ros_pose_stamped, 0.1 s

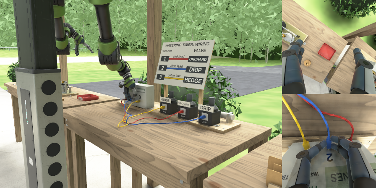R 512 72 72, 18 9 -98, -4 100 8, 8, tips 0 -13 145, 12 12 146, -12 11 147. L 511 656 386, 46 9 -88, 43 -90 12, 126, tips 0 75 145, 12 -74 147, -12 -74 147. Base. Camera -496 -1077 373, 68 71 -17, 72 -69 -1
right_pose: {position: {x: 0.5122, y: 0.0722, z: 0.0723}, orientation: {x: -0.018, y: 0.995, z: 0.043, w: 0.093}}
right_gripper: {position: 0.0078}
right_thumb: {thumb_x: 0.0000, thumb_y: -0.0133, thumb_z: 0.1447}
right_index: {index_x: 0.0115, index_y: 0.0122, index_z: 0.1459}
right_middle: {middle_x: -0.0115, middle_y: 0.0111, middle_z: 0.1465}
left_pose: {position: {x: 0.5111, y: 0.6563, z: 0.3861}, orientation: {x: 0.943, y: 0.228, z: 0.241, w: 0.008}}
left_gripper: {position: 0.1261}
left_thumb: {thumb_x: 0.0000, thumb_y: 0.0752, thumb_z: 0.1454}
left_index: {index_x: 0.0115, index_y: -0.0741, index_z: 0.1465}
left_middle: {middle_x: -0.0115, middle_y: -0.0741, middle_z: 0.1465}
base: {forward: 0.0000, left: 0.0000, turn_left: 0.000}

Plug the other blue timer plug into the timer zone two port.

right_pose: {position: {x: 0.5241, y: 0.0715, z: 0.0727}, orientation: {x: -0.017, y: 0.994, z: 0.043, w: 0.095}}
right_gripper: {position: 0.0000}
right_thumb: {thumb_x: 0.0000, thumb_y: 0.0067, thumb_z: 0.1357}
right_index: {index_x: 0.0115, index_y: -0.0048, index_z: 0.1384}
right_middle: {middle_x: -0.0115, middle_y: -0.0064, middle_z: 0.1385}
left_pose: {position: {x: 0.5111, y: 0.6562, z: 0.3860}, orientation: {x: 0.944, y: 0.228, z: 0.240, w: 0.008}}
base: {forward: 0.0001, left: 0.0000, turn_left: 0.000}
